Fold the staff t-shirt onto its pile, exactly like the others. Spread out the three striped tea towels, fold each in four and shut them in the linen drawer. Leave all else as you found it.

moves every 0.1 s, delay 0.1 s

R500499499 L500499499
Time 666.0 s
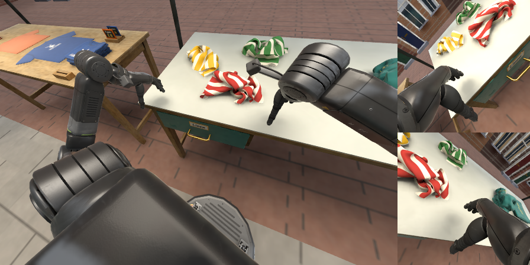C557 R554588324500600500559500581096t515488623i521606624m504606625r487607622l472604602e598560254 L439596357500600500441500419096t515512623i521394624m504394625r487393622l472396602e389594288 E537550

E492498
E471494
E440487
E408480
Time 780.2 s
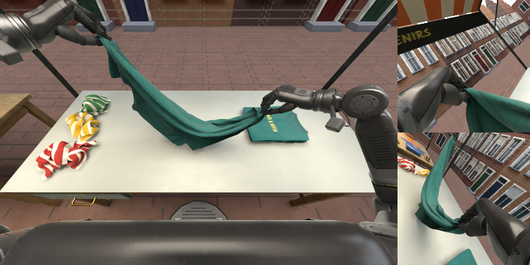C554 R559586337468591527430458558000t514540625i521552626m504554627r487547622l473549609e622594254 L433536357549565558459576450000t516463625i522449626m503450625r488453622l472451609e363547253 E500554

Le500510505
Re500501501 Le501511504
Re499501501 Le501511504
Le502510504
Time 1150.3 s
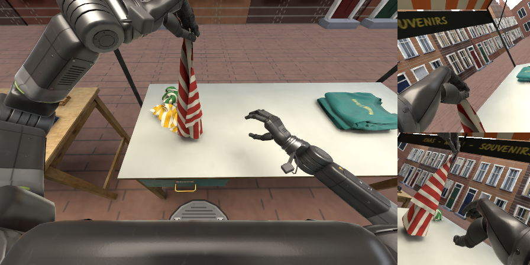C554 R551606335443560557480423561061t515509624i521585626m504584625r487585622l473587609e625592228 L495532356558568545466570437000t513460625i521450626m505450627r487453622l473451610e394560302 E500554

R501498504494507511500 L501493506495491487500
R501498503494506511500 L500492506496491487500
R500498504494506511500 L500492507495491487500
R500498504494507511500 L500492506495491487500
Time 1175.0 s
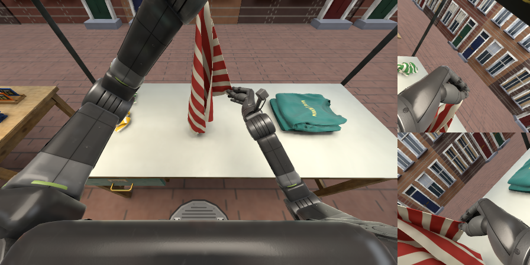C554 R532589369430517570571500571000t515541625i520551626m502548625r487547622l472549609e584623262 L499512374555517581583500444000t512460625i521451625m505449627r487452622l473451610e439560318 E500554

hold
hold
hold
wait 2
R501495500500499497500 L494499500501503503500
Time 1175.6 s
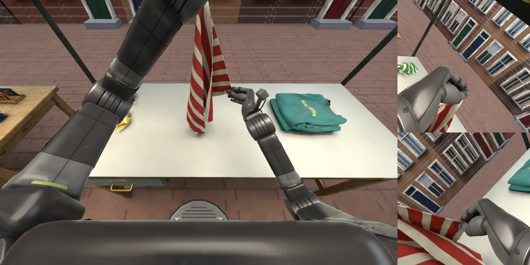C554 R532589369430517570571500571000t515541625i520551626m502548625r487547622l472549609e584623262 L499512374555517581583500444000t512460625i521451625m505449627r487452622l473451610e439560318 E500554

R503490502500499494500 L489499502503506506500
R504485504500498490500 L484499504505508509500
R505482506500497488500 L482499505505510511500
R505480506501497488500 L481499505506511511500
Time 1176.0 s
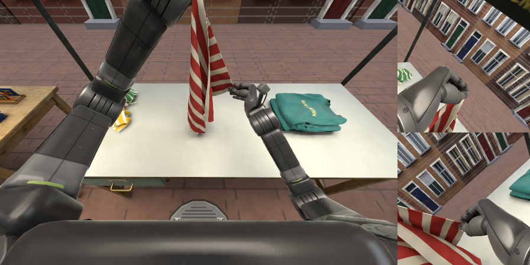C554 R534584371431526568568491573000t515542625i520551626m502548625r487547622l472549609e590617268 L494512376562520576575513435000t512460625i521451625m505449627r487453622l473451610e429563316 E500554

R505480506501498488500 L482499505506511511500
R505480505500498488500 L482499504506511512500
R505480506500497488500e518476519 L482499504506511512500e465500489
R504480506500497488500 L483500505506511512500
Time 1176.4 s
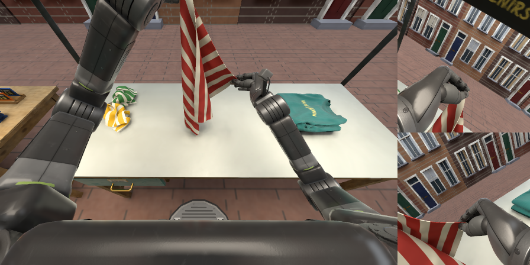C554 R536578373434536566564481574000t514542624i520551626m502548625r487547622l472549609e595612273 L488512378568525569563528427000t512460625i521451625m505449627r487453622l473451610e419564313 E500554

R504479506500497487500 L484501505506511512500
R504479506500498487500m503491495 L484501505506511512500
R503480506500498488500 L485501505506511512500
R503479506500497488500 L485501505505511512500
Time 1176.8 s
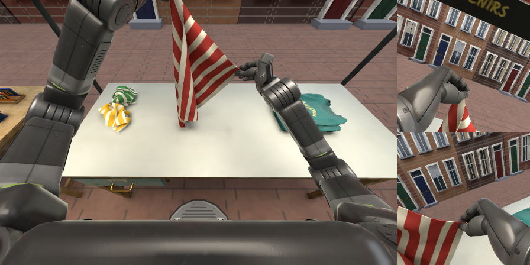C554 R538570377440549563556469577000t515542624i520551626m504549626r487547622l472549609e601600283 L481514381574533559542546422000t512459625i521451625m505448627r487453622l473451610e404564307 E500554

R503478506500497488500 L485501505505512512500
R503479506500498488500 L486500505506511512500
R501479505501497488500 L487501505506511512500
R501479505501497488500 L487502504506511512500
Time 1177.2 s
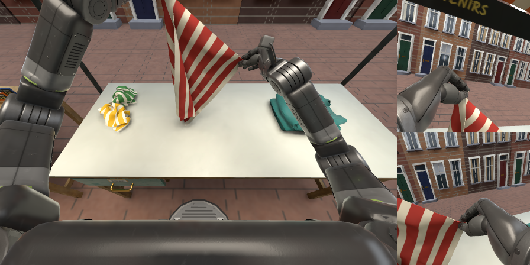C554 R539562379447559561546460579000t515542624i521551626m505549626r487547622l472549609e603591289 L476515383576542549519558421000t512459625i521451625m505448627r487453622l473451610e396560303 E500554

R502478506500498488500e503475514 L487501504506511512500
R501478506500498487500 L487502505506511512500
R502478506500497487500 L488501505506511512500
R501478506500497488500 L488502505506511512500
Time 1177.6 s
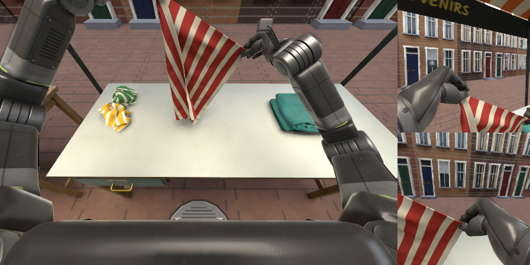C554 R540555382455566560537453580000t515542625i521551626m505549626r487547622l472549609e603583294 L471517385576550542499565424000t512459624i521450625m505448627r487453622l473451610e392556300 E500554

R501478506500498488500 L489501504506511512500
R500478505500498488500 L490502504506511513500
R499478505501497488500 L490502504506511513500
R499477506501497488500 L490502504506511513500
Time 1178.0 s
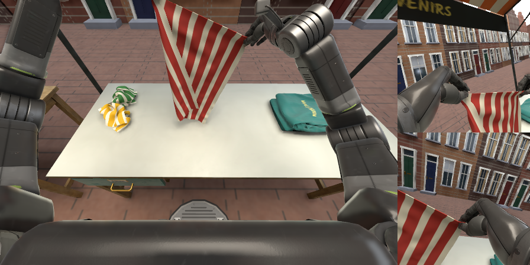C554 R540545385467574558524447581000t515542625i521551626m505549626r487547622l472549609e602572300 L466519388572561534473568432000t512459624i521450625m505448627r487453622l473451610e394554302 E500554

R500477506500498488500 L490502504506511513500
R500477506500498487500 L491503504506511513500
R500478506501498488500 L491503505506511512500
R499478506500497488500 L492503505507511513500
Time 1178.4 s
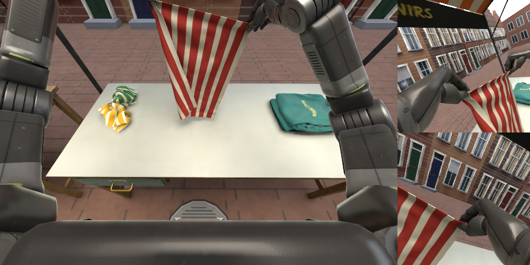C554 R540537388477578558512444582000t515542625i521551626m505549626r487547622l472549609e599565304 L463520389566569528454568442000t511459624i521451625m505447628r487453622l473451610e398552305 E500554

R499477506500497488500 L492504504507511513500
R498476505501498487500 L492504504506511513500m500515492
R498478505501498488500 L492504504505510513500
R498481504500498490500 L494503503505508511500
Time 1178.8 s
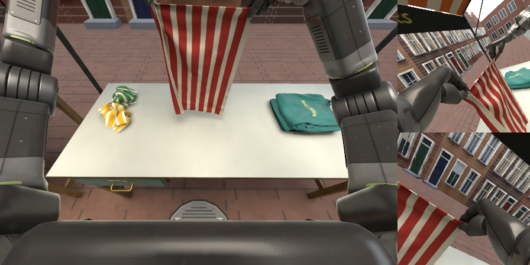C554 R539527391490582557498443582000t515542625i521551626m505549626r487547622l472549609e594553308 L460523392557578524433562459000t510459624i521452625m501446628r487453622l473451610e407543309 E500554

R500486503500499493500 L495503502504506509500
R502492501 L496502500
R503496500501500499500
hold
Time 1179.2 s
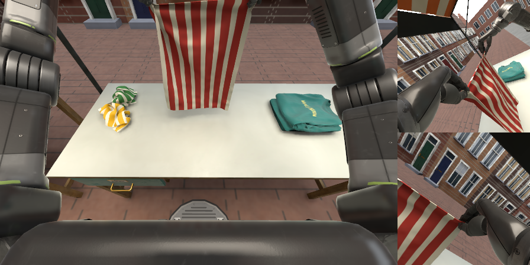C554 R538524392495582557493443582000t515542625i521551626m505549626r487547622l472549609e592549309 L459524392553581524426558466000t510459624i521452625m501445629r487453622l473451610e411539310 E500554

hold
hold
hold
hold
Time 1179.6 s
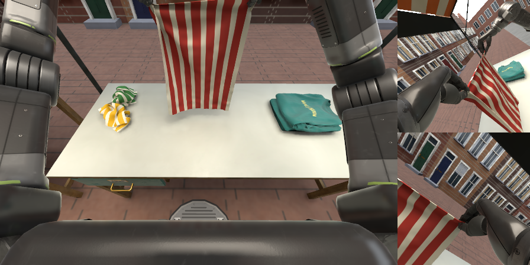C554 R538524392495582557493443582000t515542625i521551626m505549626r487547622l472549609e592549309 L459524392553581524426558466000t510459624i521452625m501445629r487453622l473451610e411539310 E500554

hold
hold
B503500500
B513500500
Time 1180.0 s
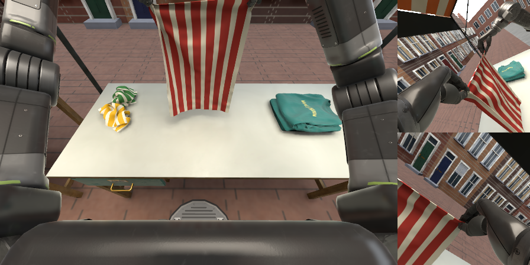C554 R538524392495582557493443582000t515542625i521551626m505549626r487547622l472549609e592549309 L459524392553581524426558466000t510459624i521452625m501445629r487453622l473451610e411539310 E500554

B526500500
B536500499
B541500499
B541500499
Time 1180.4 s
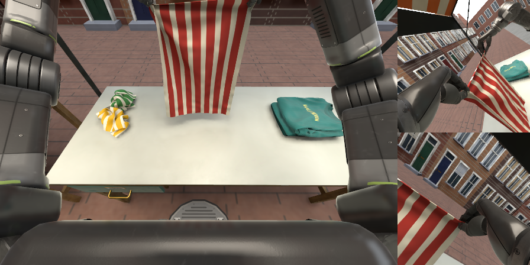C554 R538523393495582557493442581000t515542625i521551626m505549626r487547622l472549609e592549308 L459523393553581524426558466000t510459624i521452625m501445629r487453622l473451610e411539310 E500554

B535500500
B525500500
B510500500
hold
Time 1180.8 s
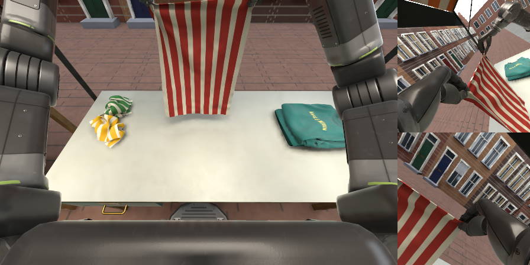C555 R538525391495582557493443582000t515542625i521551626m505549626r487547622l472549609e592549306 L459524391553581523426558466000t510459624i521452625m501445629r487453622l473451610e411539307 E500554

hold
hold
hold
hold
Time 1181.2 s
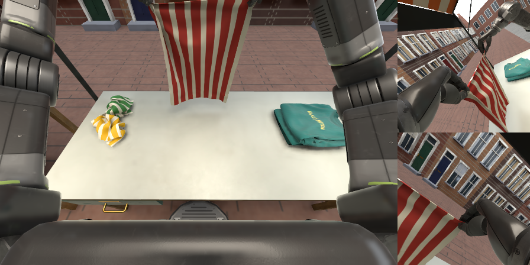C554 R538523392495582558493442581000t515542625i521551626m505549626r487547622l472549609e592549310 L459523392553581524426558467000t510459624i521452625m501445629r487453622l473451610e410539312 E500554

hold
hold
hold
hold
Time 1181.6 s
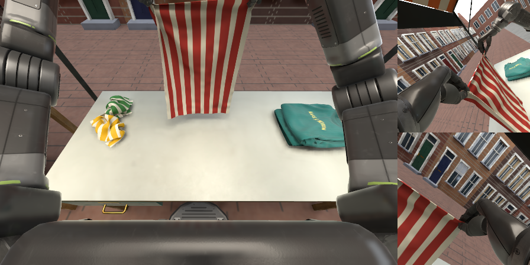C554 R538524392495582557493443582000t515542625i521551626m505549626r487547622l472549609e592549309 L459524392553581524426558466000t510459624i521452625m501445629r487453622l473451610e411539310 E500554

hold
R500500500500500500500 L501500500500500500500
hold
hold
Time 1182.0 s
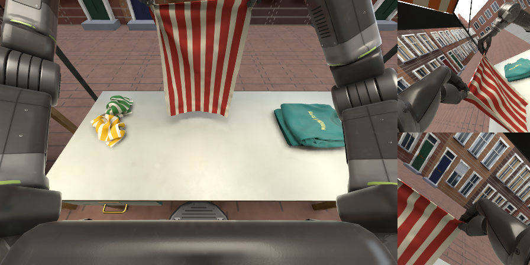C554 R538524392495582557492443582000t515542625i521551626m505549626r487547622l472549609e592549309 L459523392554581523426559467000t510459624i521452625m501446628r487453622l473451610e411539311 E500554

L498499498
hold
hold
hold
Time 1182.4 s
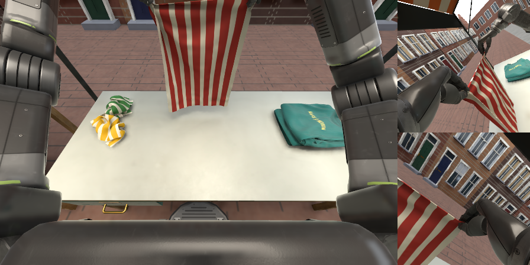C554 R538524392495582557492443582000t515542625i521551626m505549626r487547622l472549609e591549309 L459523392554581523426559467000t510459624i521452625m501446628r487453622l473451610e411539311 E500554

hold
hold
R502499499
hold
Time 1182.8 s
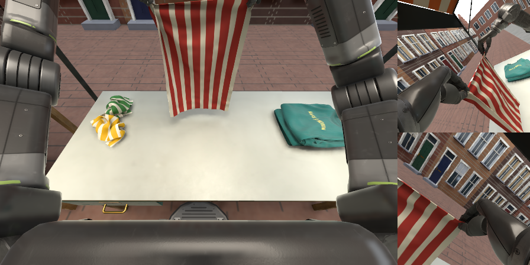C554 R538524392495582557492443582000t515542625i521551626m505549626r487547622l472549609e591549309 L459523392554581523426559467000t510459624i521452625m501446628r487453622l473451610e411539310 E500554

hold
hold
hold
hold
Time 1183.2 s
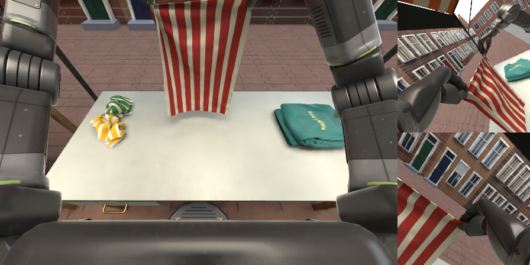C554 R538524392495582557492443582000t515542625i521551626m505549626r487547622l472549609e591549309 L459523392554581523426559467000t510459624i521452625m501446628r487453622l473451610e411539311 E500554

hold
hold
hold
hold
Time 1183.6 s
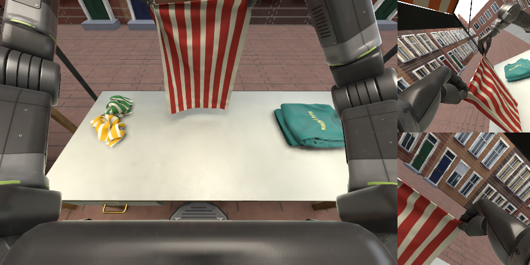C554 R538524392495582557492443582000t515542625i521551626m505549626r487547622l472549609e591549309 L459523392554581523426559467000t510459624i521452625m501446628r487453622l473451610e411539310 E500554

hold
hold
hold
hold
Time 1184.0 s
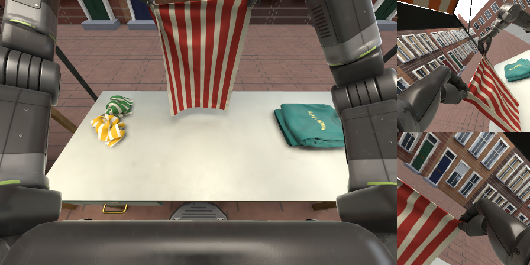C554 R538524392495582557492443582000t515542625i521551626m505549626r487547622l472549609e591549309 L459523392554581523426559467000t510459624i521452625m501446628r487453622l473451610e411539310 E500554

hold
hold
hold
hold
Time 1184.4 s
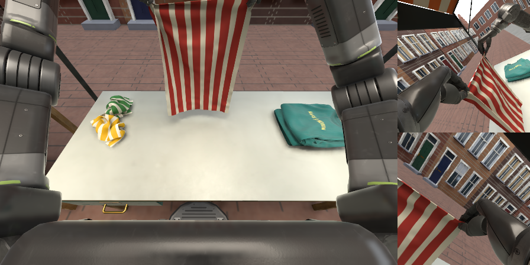C554 R538524392495582557492443582000t515542625i521551626m505549626r487547622l472549609e591549309 L459523392554581523426559467000t510459624i521452625m501446628r487453622l473451610e411539310 E500554

hold
hold
hold
hold
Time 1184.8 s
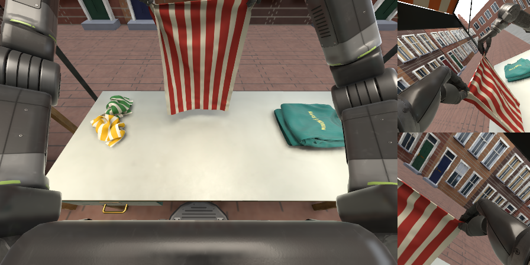C554 R538524392495582557492443582000t515542625i521551626m505549626r487547622l472549609e591549309 L459523392554581523426559467000t510459624i521452625m501446628r487453622l473451610e411539310 E500554

hold
hold
hold
hold
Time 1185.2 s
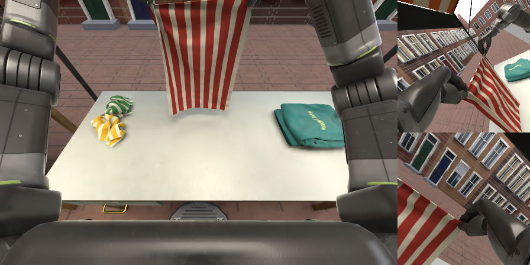C554 R538524392495582557492443582000t515542625i521551626m505549626r487547622l472549609e591549309 L459523392554581523426559467000t510459624i521452625m501446628r487453622l473451610e411539310 E500554

hold
hold
hold
hold
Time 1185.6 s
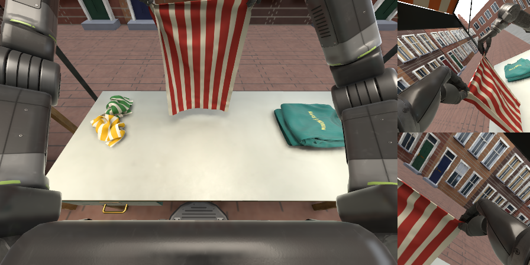C554 R538524392495582557492443582000t515542625i521551626m505549626r487547622l472549609e591549309 L459523392554581523426559467000t510459624i521452625m501446628r487453622l473451610e411539310 E500554

R502500500 L499500500500498501500
R502500508502500501500 L500501507501495499500
R501501517504500501500 L501502516502491498500
R500502527507500501500 L503503526503488496500
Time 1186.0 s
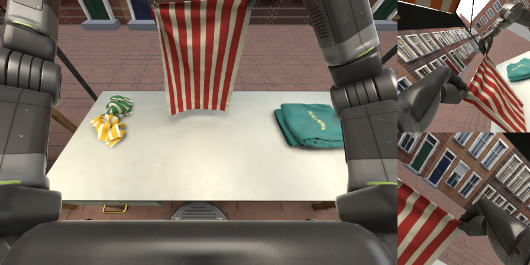C554 R538524396494580559493441580000t515542625i521551626m505549626r487547622l472549609e590550310 L460523396554579528430561464000t510459624i521452625m501446628r487453622l473451610e412540311 E500554

R499503534508500501500 L503504532504485495500
R500505536509500501500 L503506534504483494500
R500506535509500501500 L503506534505483494500
R500507534509501501500 L502507534505484494500
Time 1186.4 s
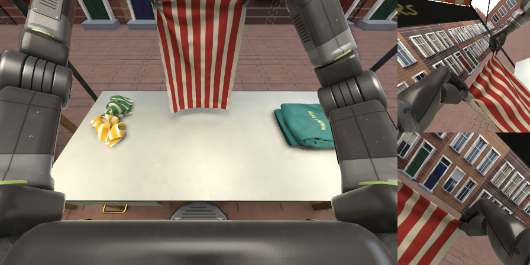C554 R537525411494574568493432573000t515542625i521551626m505549626r487547622l472549609e585553312 L461525410553573543444569454000t510459624i521452625m501446628r488454621l473451610e415543312 E500554

R500508535509500501500 L502508535505485495500
R501512537509500501500 L501512537506486495500
R501516537508500501500e480505506 L501515536506488496500
R500521527506500501500e485508504 L501520526504491497500
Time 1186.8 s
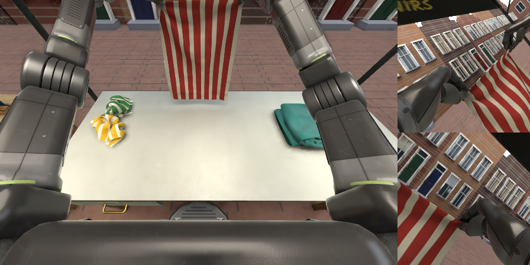C554 R537529424493566574494425566000t515542625i521551626m505549626r487547622l472549609e580554314 L461529425550566557457575450000t510459624i521452625m501447628r488454621l473451610e422544315 E500554

R501523513505500501500e494514501 L501522512503495498500
R501527496e506523496 L499526495500500501500
R500530483500500500500 L499530482498504503500
R500531476498500500500 L498531475496507504500
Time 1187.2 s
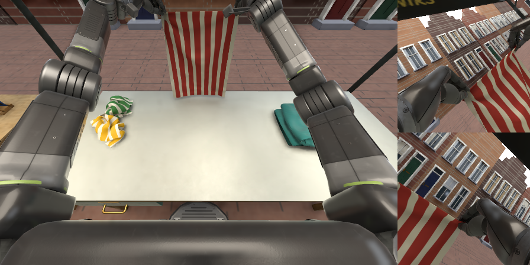C554 R537541427493563577494422563000t515542625i521551626m505549626r487547622l472549609e579563313 L461541427548565559459576450000t510459624i521452625m501447628r488454621l473451610e423552315 E500554

R500530475497500500500 L498530473496509504500e477522494
R500528474497500500500 L498526473496511504500
R501526473497500500500 L498525472495511505500
R501525471497500500500 L498524471495512505500
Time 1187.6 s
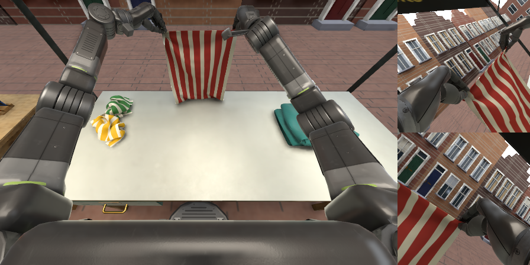C554 R537552418493566575494425565000t515542625i521551626m505549626r487547622l472549609e585571309 L461552419551570550449571452000t510459624i521452625m501447628r488454621l473451610e415559312 E500554

R501524471497500500500 L498523470495512506500
R501524470497500499500 L498523470495512506500
R501524471497500499500e516514485 L498523471495511506500
R501525472497500500500 L499524471496511506500
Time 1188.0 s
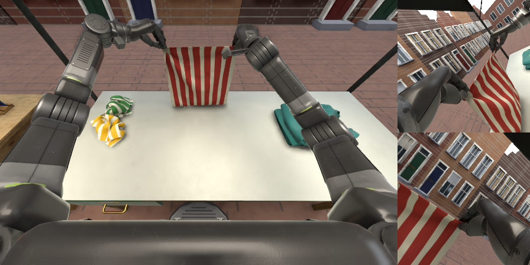C554 R537563406494568573494427568000t515542625i521551626m505549626r487547622l472549609e591580303 L460563407552577537436564457000t510459624i521452625m501447628r488454621l473451610e409565309 E500554

R501526473497500500500 L500525472496510506500
R501526472497500500500 L500526472497510506500
R500526472 L500525473497510506500
R500526473498500500500 L499525473497510506500
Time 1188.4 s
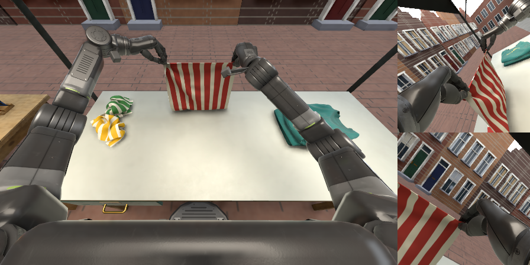C554 R537574395494571570494430571000t515542625i521551626m505549626r487547622l472549609e597586297 L460574396550583526426556464000t510458624i521452625m501446628r488454621l473451610e405571305 E500554

R500526474497500500500 L500526473497510506500
R501526474 L500526473497510506500e491507492
R500526474498499499500 L501526473497510506500
R500527474498499499500e510510482 L501527473497510506500
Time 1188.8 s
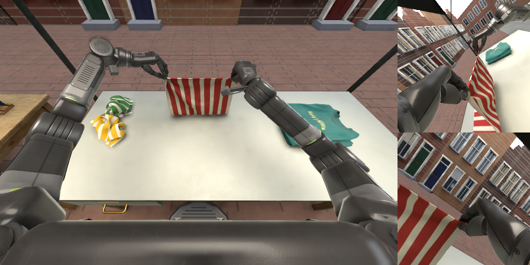C554 R537587383494573568493432573000t515542625i521551626m505549626r487547622l472549609e602595287 L460587384545588515416548474000t510458624i521452625m501446628r488454621l473451610e400576301 E500554

R500527474497500500500e509509482 L501527474498509506500
R501527475e508510481 L500527474499508506500
R500527475498500500500 L500526474499508506500
R500528475498500499500 L501527475499508506500
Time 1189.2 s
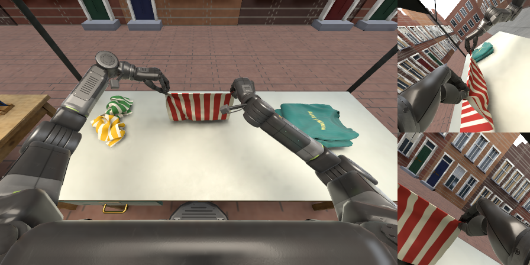C554 R537597374494575566494434575000t515542625i521551626m505549626r487547622l472549609e604598281 L460597374540591509411541482000t510458624i521452625m501446628r488454621l473451610e397579298 E500554

R500527475497500499500 L501527476499508506500
R500528476 L500528476499508505500
R500529476498500500500 L500528476499507505500
R500528476498500500500 L501528476499507505500
